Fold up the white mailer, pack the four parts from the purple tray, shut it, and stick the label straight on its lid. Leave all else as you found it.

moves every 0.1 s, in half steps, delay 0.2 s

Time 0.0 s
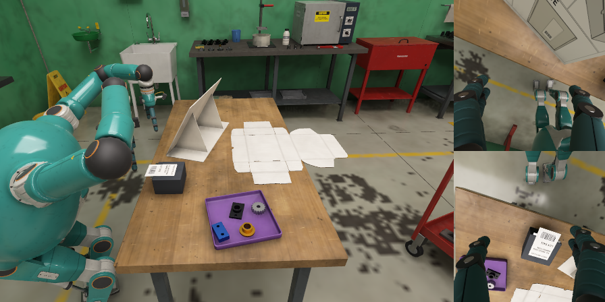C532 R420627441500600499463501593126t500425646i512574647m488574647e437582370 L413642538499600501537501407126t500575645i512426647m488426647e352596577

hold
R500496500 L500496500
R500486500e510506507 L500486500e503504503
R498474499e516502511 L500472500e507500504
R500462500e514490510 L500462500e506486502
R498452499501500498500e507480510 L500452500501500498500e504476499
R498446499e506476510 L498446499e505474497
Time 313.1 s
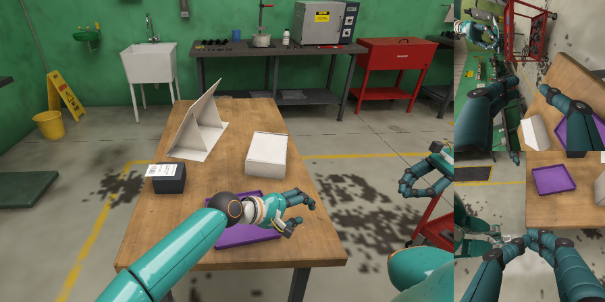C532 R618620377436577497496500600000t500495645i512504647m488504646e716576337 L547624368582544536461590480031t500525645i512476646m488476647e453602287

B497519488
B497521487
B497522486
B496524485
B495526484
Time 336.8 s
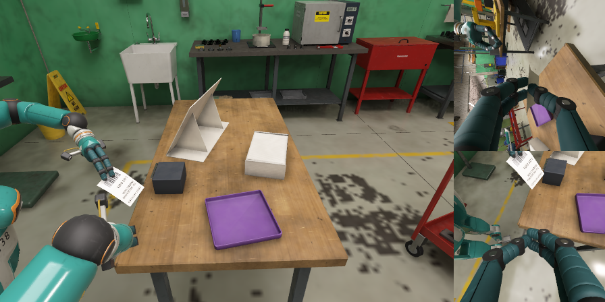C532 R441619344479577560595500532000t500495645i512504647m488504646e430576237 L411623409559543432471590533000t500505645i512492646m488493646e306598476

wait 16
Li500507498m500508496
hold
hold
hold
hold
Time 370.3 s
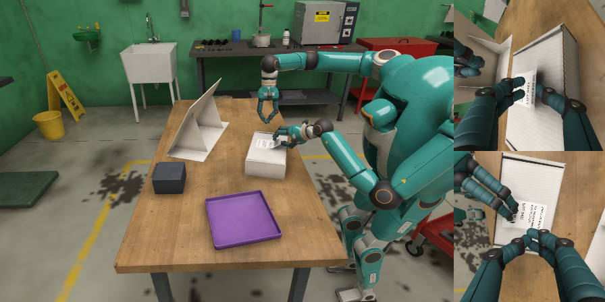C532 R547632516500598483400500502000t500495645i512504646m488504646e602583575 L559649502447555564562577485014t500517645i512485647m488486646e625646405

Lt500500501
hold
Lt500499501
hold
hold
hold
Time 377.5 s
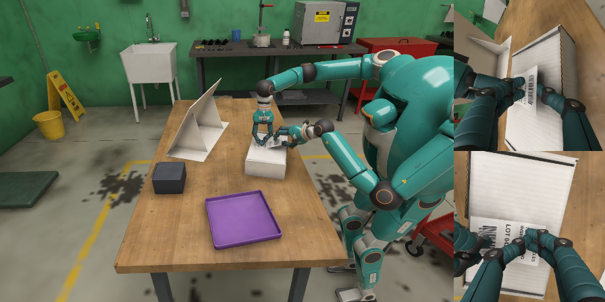C532 R541654505499599483400499502000t500497644i512502646m488502644e598595563 L560649501448556565562577485014t500517646i512485647m488486646e626646405

Ri500493496 L506498500
hold
L506498498
Ri500492496 L506498498
hold
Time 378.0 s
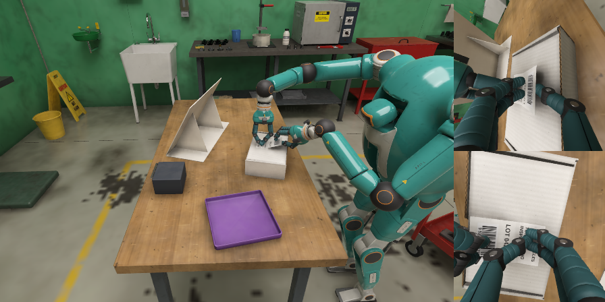C532 R541654505499599483400499502000t500497644i512502646m488502644e598595563 L561649501447555565562577485013t500516645i512485647m488486646e626647405

L506498500
hold
L502502498
R504516498
L502500500
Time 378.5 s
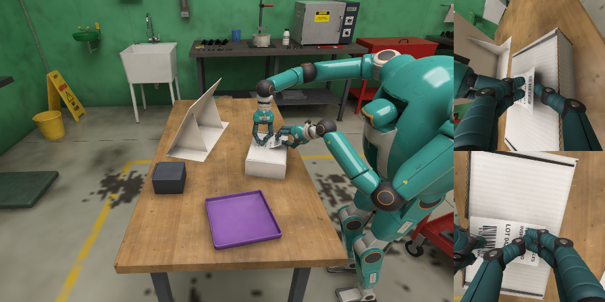C532 R541654505499599483400499502000t500497644i512502646m488501644e598595563 L562648501448555565562577485013t500516645i512485647m488486646e627647404

L502500500
hold
hold
L500500500
hold
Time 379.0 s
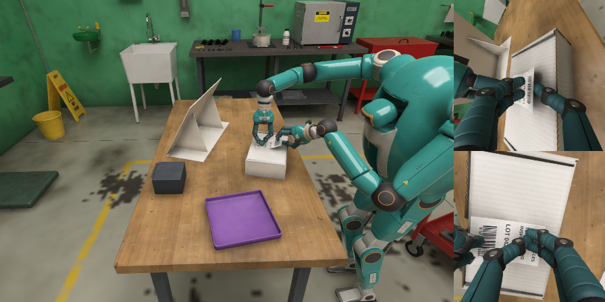C532 R541654505499599483400499502000t500497644i512502646m488501644e598595563 L562648501448555565562577484013t500516645i512485647m488486646e627647404

L500500500
L500500500
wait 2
L518492492t500503501i500497500m500496501
L536478484t500511501i500489500m500489501
L542456472i500490500e500498478
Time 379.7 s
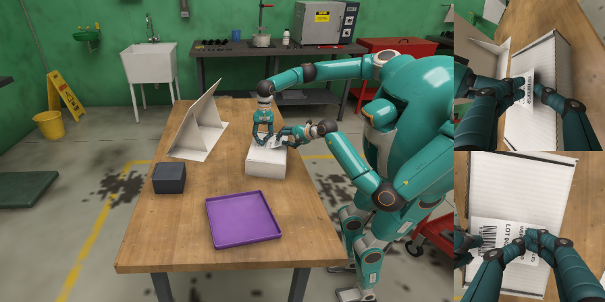C532 R541654505499599483400499502000t500497644i512502646m488501644e598595563 L564648500448556565562577484014t500516645i512485647m488485646e628648404

L536436462m500492500
L534428458
L534426458
L532426458
L530432460
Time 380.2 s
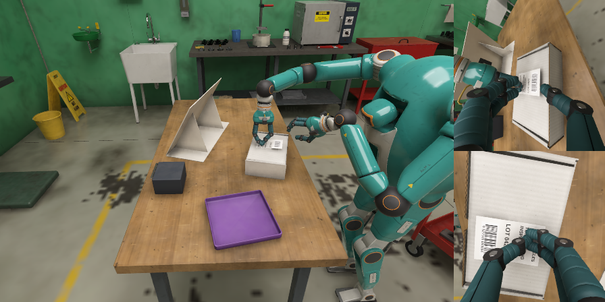C532 R541654505499599483400499502000t500497644i512502646m488501644e598595563 L575631491448555565562577485035t500527646i512475647m488475647e626646398

L518458474
L506486492498500500500
hold
hold
L498500500
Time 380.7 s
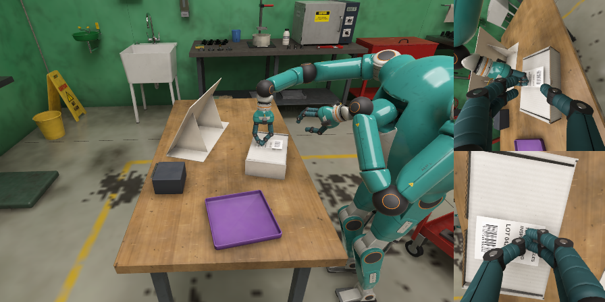C532 R541654505499599483400499502000t500497644i512502646m488501644e598595563 L580622485448556564562577484035t500527646i512475647m488474647e622642397

L498500500
hold
L496500500
hold
hold
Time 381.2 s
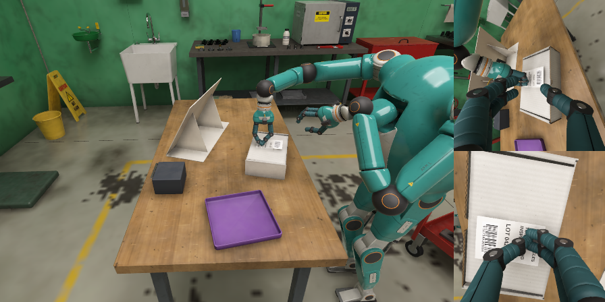C532 R541654505499599483400499502000t500497644i512502646m488501644e598595563 L579622485448556564562577484035t500527646i512475647m488474647e622642397

hold
R506506498
R514496496
R538492490
R556494487t500509496i500493497m500494498
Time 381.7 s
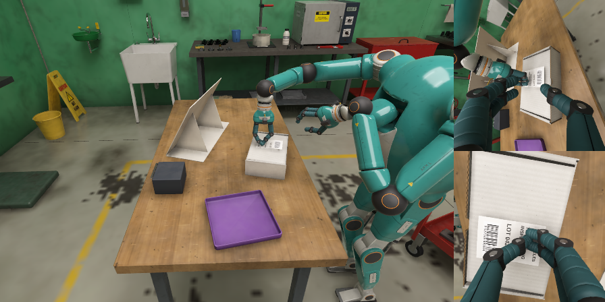C532 R542653505499599483400500502000t500497644i512502646m488502645e598595564 L579622485448556564562577484035t500527646i512475647m488474647e622642397

R546508488t500508496m500495498
R522520494i500494497
R506522498t500507497i500495498m500496498
R502518498i500494497
R504518498t500504498i500497498m500499500
